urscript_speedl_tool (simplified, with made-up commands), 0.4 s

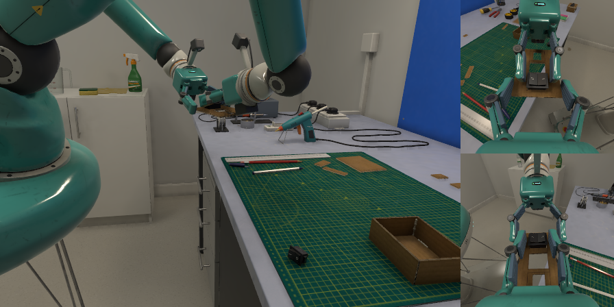R -33 107 726, -56 30 77, 81 0 58, 40. L -42 126 739, 51 44 -73, -82 0 -57, 80. Camera 299, 1 30 95, 100 -2 0

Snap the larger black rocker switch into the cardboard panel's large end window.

right: speedl(in_tool([0.021, -0.002, 0.000, -0.01, -0.60, 0.00]), a=5)
right: rq_move(151)
left: speedl(in_tool([0.000, 0.000, 0.000, 0.00, 0.00, 0.00]), a=5)
left: rq_move(59)
